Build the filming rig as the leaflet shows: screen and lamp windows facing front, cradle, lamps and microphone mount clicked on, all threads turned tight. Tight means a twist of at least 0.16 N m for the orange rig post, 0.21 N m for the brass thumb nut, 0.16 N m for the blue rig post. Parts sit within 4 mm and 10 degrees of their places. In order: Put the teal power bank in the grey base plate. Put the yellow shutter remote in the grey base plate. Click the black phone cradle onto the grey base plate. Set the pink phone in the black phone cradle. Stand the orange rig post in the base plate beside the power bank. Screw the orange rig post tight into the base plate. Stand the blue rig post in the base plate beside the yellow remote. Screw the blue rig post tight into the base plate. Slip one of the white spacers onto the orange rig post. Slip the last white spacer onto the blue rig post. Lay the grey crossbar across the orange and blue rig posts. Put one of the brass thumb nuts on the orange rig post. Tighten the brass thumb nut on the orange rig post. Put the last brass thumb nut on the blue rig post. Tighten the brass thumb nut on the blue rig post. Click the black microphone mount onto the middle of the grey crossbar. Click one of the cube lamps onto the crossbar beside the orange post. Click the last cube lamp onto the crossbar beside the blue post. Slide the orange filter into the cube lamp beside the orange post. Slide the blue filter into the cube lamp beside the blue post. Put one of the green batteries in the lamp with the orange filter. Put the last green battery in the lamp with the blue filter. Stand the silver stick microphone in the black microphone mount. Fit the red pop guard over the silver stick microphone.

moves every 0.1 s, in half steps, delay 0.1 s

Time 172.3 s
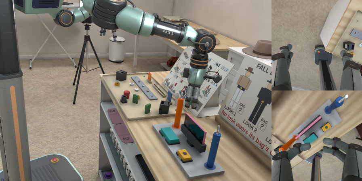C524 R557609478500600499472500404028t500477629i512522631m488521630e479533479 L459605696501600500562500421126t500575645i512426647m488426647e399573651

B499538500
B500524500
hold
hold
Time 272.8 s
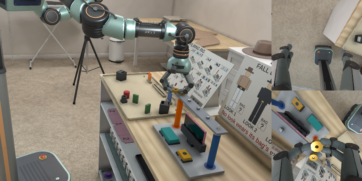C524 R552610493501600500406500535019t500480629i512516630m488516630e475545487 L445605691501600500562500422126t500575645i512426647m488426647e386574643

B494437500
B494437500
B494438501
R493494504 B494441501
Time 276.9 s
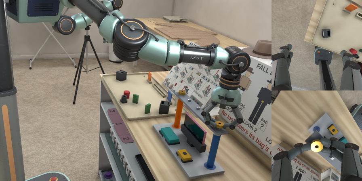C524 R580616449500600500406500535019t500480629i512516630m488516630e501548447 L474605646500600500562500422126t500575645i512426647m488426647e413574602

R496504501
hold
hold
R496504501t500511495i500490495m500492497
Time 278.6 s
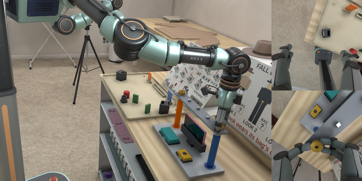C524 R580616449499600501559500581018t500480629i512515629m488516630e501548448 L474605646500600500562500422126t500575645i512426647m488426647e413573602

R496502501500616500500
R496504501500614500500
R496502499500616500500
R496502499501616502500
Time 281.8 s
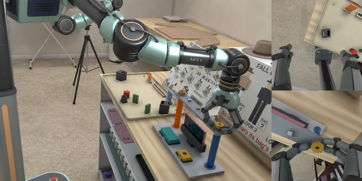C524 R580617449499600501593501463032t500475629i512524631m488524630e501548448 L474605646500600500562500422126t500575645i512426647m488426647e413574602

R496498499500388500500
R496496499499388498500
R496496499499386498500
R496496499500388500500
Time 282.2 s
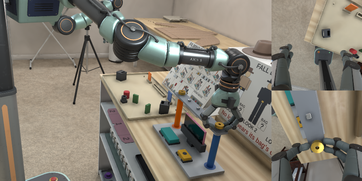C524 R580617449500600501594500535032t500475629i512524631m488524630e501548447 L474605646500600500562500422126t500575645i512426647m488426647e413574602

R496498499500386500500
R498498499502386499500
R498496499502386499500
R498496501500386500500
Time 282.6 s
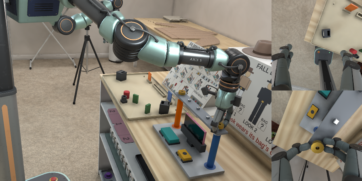C524 R580617448499600501537500593032t500475629i512524631m488524630e501548448 L474605646500600500562500422126t500575645i512426647m488426647e413574602

R498498501499386498500
R498498501501388498500
R496496501502388499500
R497496503500388500500
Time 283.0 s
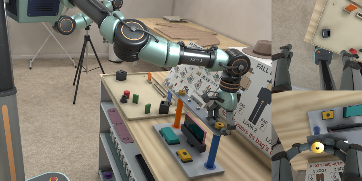C524 R581617448500600501455499589032t500475629i512524631m488524630e501548448 L474605646500600500562500422126t500575645i512426647m488426647e413574602

R497496503499390498500t500502500i500499500m500499500
R498496501499398498500t500506500i500495500m500495500
R498496499500416500500
R496498501500448500500i500495500m500495500
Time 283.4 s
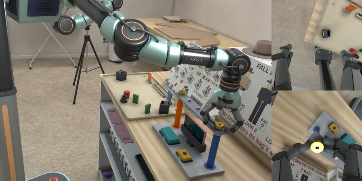C524 R581617449500600500406499534026t500478630i512521631m488522630e502548449 L474605646500600500562500422126t500575645i512426647m488426647e413574602

Rt500499500i500496500m500500501
R496496501500496500500t500502497i500496498m500496498
Rt500508495i500493496m500492496
hold
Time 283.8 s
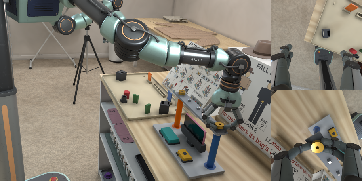C524 R581617449499600500402499518021t500480628i512518630m488519630e502548449 L474605646500600500562500422126t500575645i512426647m488426647e413574602

R496496501499516498500t500509496i500493497m500492497
R496494499499542498500
R496494499502572499500
R496496499502596499500
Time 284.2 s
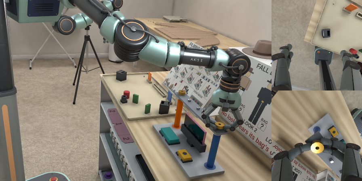C524 R581617449500600501411499545020t500481628i512517630m488519630e501548448 L474605646500600500562500422126t500575645i512426647m488426647e413574602

R496496499500610500500
R496496499500612500500
R496496501500614500500
R496496501500614500500
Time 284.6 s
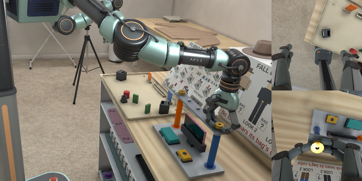C524 R581617449500600501463499593020t500481628i512517630m488519630e501548448 L474605647500600500562500422126t500575645i512426647m488426647e413574602

R496496501500614500500t500511495i500491496m500490496
R496496501500612500500t500512494i500490496m500489495
R496496501500612500500
R496496501502614499500t500511494i500491496
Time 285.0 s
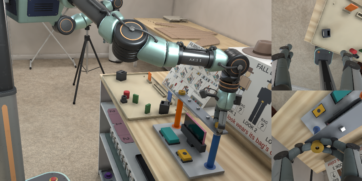C524 R580617449501600500554499584019t500481628i512516630m488518630e500548447 L474605646500600500562500422126t500575645i512426647m488426647e413574602

R496496501502612499500t500511495m500490496
R496496501500612500500
R496496501500614500500t500510495i500492496m500491496
R496496501500616500500i500493497
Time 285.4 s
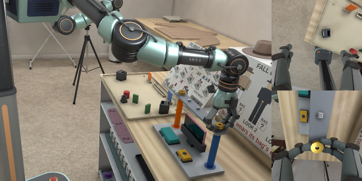C524 R580617449501600500596499527019t500481629i512516630m488518630e500548447 L474605646500600500562500422126t500575645i512426647m488426647e413574602

R496496501500614500500t500509496
R496496501500614500500m500492496
R496496501502612499500
R498496501502616499500
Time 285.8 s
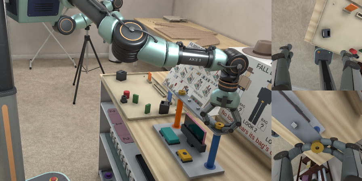C524 R580617449501600499584499446019t500481629i512516630m488518630e500549447 L474605646500600500562500422126t500575645i512426647m488426647e413574602

R498496501500616500500
R496496501500616500500i500494497
R498496501500618500500
R498496501500620500500
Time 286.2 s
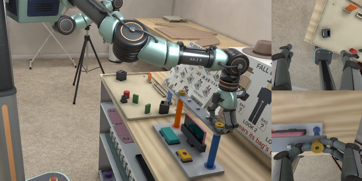C524 R581617449500600499502499400019t500481629i512516630m488518630e501549448 L474605646500600500562500422126t500575645i512426647m488426647e413574602

R498496501500618500500
R498496499500618500500
R498496499500618500500t500507497m500493497
R496496499500600500500t500503499i500498499m500497499
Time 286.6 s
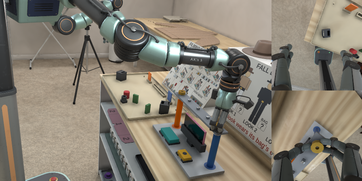C524 R581617449499600500432499427019t500481629i512517630m488518630e502548449 L474605646500600500562500422126t500575645i512426647m488426647e413574602

R496496501500578500500t500499500i500501500m500501500
R496496501500548500500t500498500i500502500m500502500
Rt500497500i500503500m500503500
R496496501499482498500t500496500i500504500m500503500
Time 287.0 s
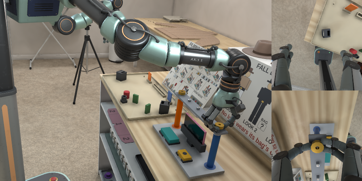C524 R581617449499600500405499467024t500478629i512519631m488521631e502548449 L474605646500600500562500422126t500575645i512426647m488426647e413574602

R496496501499450498500
R496496499500420500500
R496496501500398500500i500502500
R494496502500386500500
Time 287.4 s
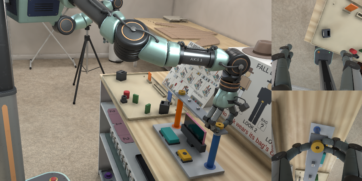C524 R581617449500600500428500430030t500475629i512522631m488523631e502548449 L474605646500600500562500422126t500575645i512426647m488426647e413574602

R494496502499382498500
R494496500499380498500i500501500
R494496500500380500500
R494496502500382500500
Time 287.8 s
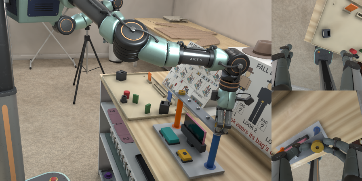C524 R580617449500600500507500400031t500475629i512523631m488523631e501548448 L474605646500600500562500422126t500575645i512426647m488426647e413574602

R496496501500382500500
R496496499500382500500
R494496500500386500500
R494496500500388500500
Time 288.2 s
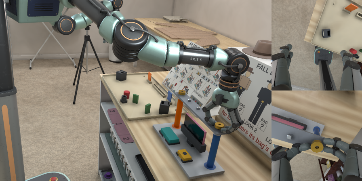C524 R580617449500600500580500441031t500475629i512524631m488523631e500548447 L474605646500600500562500422126t500575645i512426647m488426647e413574602

R496494499500384500500
R498494499500388500500
R498496499500390500500
R496498499500388500500
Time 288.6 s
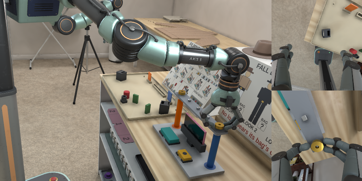C524 R580616449500600500598500521031t500475629i512524631m488523631e501548447 L474605646500600500562500422126t500575645i512426647m488426647e413574602

R496498499499388498500
R498496499499386498500
R498496499500388500500
R498496501500388500500
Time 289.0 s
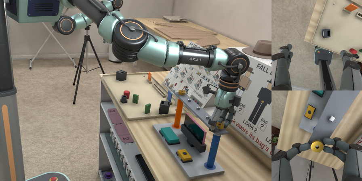C524 R580616449501600500549499587031t500475629i512524631m488523631e501548447 L474605646500600500562500422126t500575645i512426647m488426647e413574602

R498498501498388501500
R498496501498386499500
R496496501500386500500
R496496501500386500500
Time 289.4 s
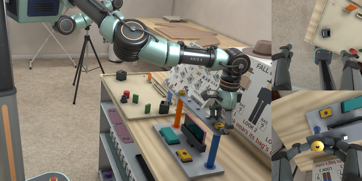C524 R581616449500600500459500591031t500475629i512524631m488523631e501548448 L474605647500600500562500422126t500575645i512426647m488426647e413574602

R496498501500388500500
R499496502499390498500t500505500i500496500m500496500
R499496502499408498500i500495500m500495500
R496496501500428500500t500505500i500495500m500495500
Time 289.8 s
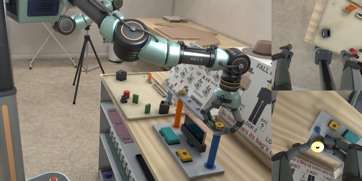C524 R581616449501600500410501543027t500477629i512522631m488522631e501548448 L474605646500600500562500422126t500575645i512426647m488426647e413574602

R496496501500458500500t500503500i500495500m500500499
Rt500500499i500498499m500498499
R496498499t500505497i500494497m500493497
Rt500510494i500490495m500489495
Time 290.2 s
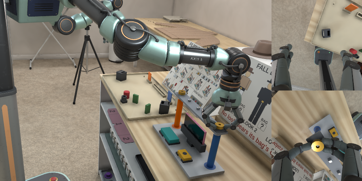C524 R581616449500600500402500519023t500479629i512519631m488520631e501548448 L474605646500600500562500422126t500575645i512426647m488426647e413574602

R496496501500506500500t500508496i500493497m500492497
R498496501500528500500t500509496i500492497m500491497
R498496499500554500500
R496496499500582500500t500510495i500491496m500490496
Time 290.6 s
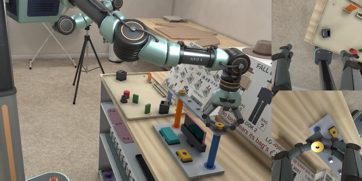C524 R581617449500600500405500533020t500481629i512518630m488518630e501548448 L474605646500600500562500422126t500575645i512426647m488426647e413574602

R496496499500602500500t500511494i500490495m500488495
R496496499500612500500m500489495
R496496499500612500500t500508496i500493497m500492496
R496496499499612498500t500509496m500491496
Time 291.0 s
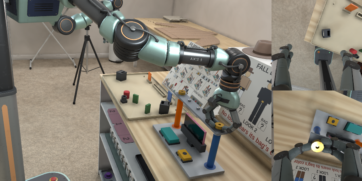C524 R581617449500600500452500588020t500481629i512517630m488518630e501548448 L474605646500600500562500422126t500575645i512426647m488426647e413574602

R496496499500614500500t500510495i500491496m500490495
R496496499500614500500t500511494m500489495
R496496499500614500500
R496496499500612500500
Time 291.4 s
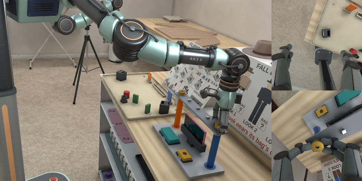C524 R580617449500600500543500590020t500481629i512517630m488518630e501548447 L474605646500600500562500422126t500575645i512426647m488426647e413574602

R496496499500614500500t500510495
R494496500500614500500
R494496500500612500500
R496496501500614500500t500509496i500493497m500491497
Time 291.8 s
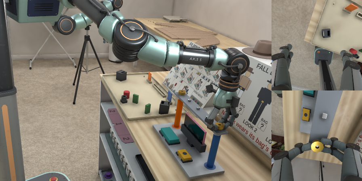C524 R580617449500600500592500538020t500481629i512517630m488518630e500548447 L474605647500600500562500422126t500575645i512426647m488426647e413574602

R496496501500614500500t500509495m500491496
R496496501500616500500
R496496501500616500500
R496496501500616500500t500506497i500495498m500493497
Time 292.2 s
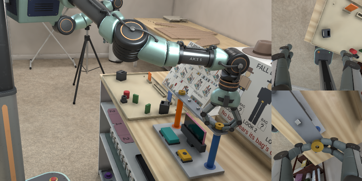C524 R580617449500600500590500456020t500481629i512517630m488518631e501548448 L474605646500600500562500422126t500575645i512426647m488426647e413574602

R496496501500618500500
R496496501500620500500
R496498501500618500500t500508496i500494497m500492497
R498498501499620498500t500507496i500495497m500493497
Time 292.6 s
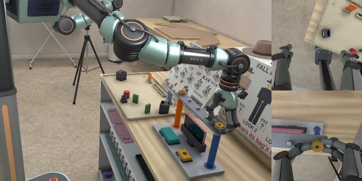C524 R580617449499600500524500403020t500480629i512517631m488518631e501548448 L474605646500600500562500422126t500575645i512426647m488426647e413574602

R498496501499616498500t500508496i500494497m500492496
R498496501500618500500i500495498m500493497
R498496501502620499500
R498496501499610498500t500505498i500497498m500495498
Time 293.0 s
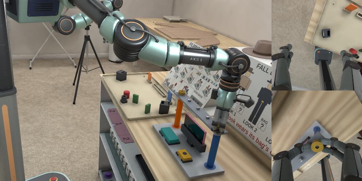C524 R581617449500600501433500426020t500480629i512517630m488518631e501548448 L474605646500600500562500422126t500575645i512426647m488426647e413574602

R498496501499592498500t500501500i500499500m500499500
R498496501500564500500t500499500i500501500m500501500
R496496501500532500500t500497500i500502500m500502500
R496498501500500500500t500496500i500503500m500503500
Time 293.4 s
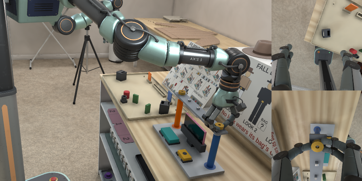C524 R581617449500600500406500466024t500479629i512519631m488521631e501548448 L474605646500600500562500422126t500575645i512426647m488426647e413574602

R496498501500466500500t500496500i500504500m500503500
R496496501500434500500t500498500
R494496502500406500500i500503500
R494496500500390500500m500501499
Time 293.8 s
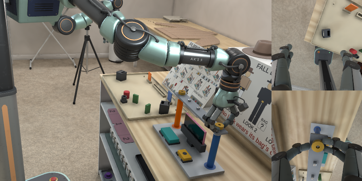C524 R581617449500600500423500437030t500475629i512522631m488523631e501548448 L474605647500600500562500422126t500575645i512426647m488426647e413574602

R494498500500384500500
R494498500500380500500
R494496502500380500500
R494496500499380498500
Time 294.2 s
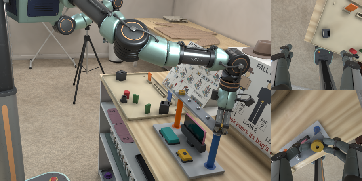C524 R580617449499600500498500400031t500475629i512524631m488524630e501548448 L474605646500600500562500422126t500575645i512426647m488426647e413574602

R496496499499384498500
R496496499500382500500
R494496500500384500500
R494498500500386500500
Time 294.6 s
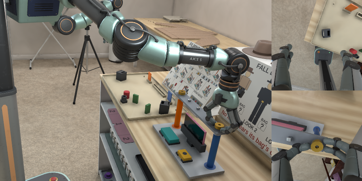C524 R580617449500600500575500434031t500475629i512524631m488524630e501548447 L474605646500600500562500422126t500575645i512426647m488426647e413574602

R495498497500386500500
R498496499500386500500
R498496499500388500500
R496496499500388500500
